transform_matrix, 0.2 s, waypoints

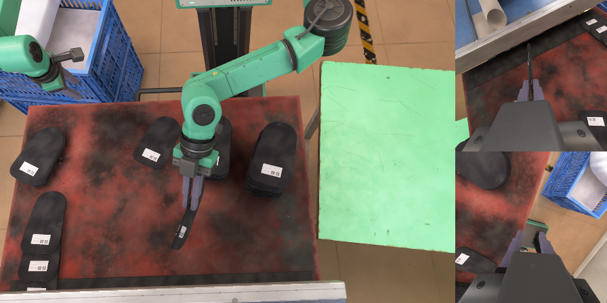R 303 -405 240, -21 1 -98, -95 -24 21, 34. L 631 -92 298, 62 -18 -76, -37 -92 -9, 8. Camera 754 -3 1003, -32 -1 -95, 3 100 -2
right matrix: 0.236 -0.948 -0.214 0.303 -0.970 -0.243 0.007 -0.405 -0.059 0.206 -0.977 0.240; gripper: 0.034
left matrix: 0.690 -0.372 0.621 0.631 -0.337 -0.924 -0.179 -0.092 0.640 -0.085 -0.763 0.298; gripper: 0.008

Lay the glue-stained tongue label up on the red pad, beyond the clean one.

right matrix: 0.236 -0.948 -0.215 0.303 -0.970 -0.243 0.007 -0.405 -0.059 0.206 -0.977 0.240
left matrix: 0.665 -0.397 0.632 0.632 -0.383 -0.908 -0.167 -0.129 0.641 -0.131 -0.756 0.269; gripper: 0.000
